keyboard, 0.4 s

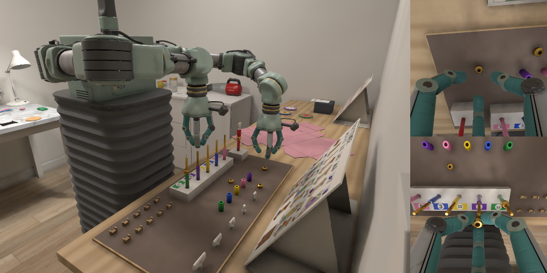R -23 302 752, 1 100 0, -89 1 -46, 12, tips 0 -15 146, 11 6 146, -13 7 146. L 226 387 868, 0 100 0, -12 0 -99, 43, tips 0 29 147, 25 -15 146, -25 -15 146. Base. Camera 1274, 0 35 94, 100 0 0

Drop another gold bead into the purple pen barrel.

R> x12 L> a1 f17 q2
